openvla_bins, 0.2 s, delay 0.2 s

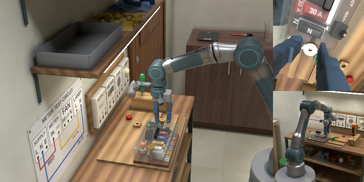R 101 131 1673, 4 89 45, -98 -5 20, 34. Base. Camera 984, -4 -89 -45

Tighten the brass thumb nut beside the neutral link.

131 130 124 124 51 90 97 128 128 128
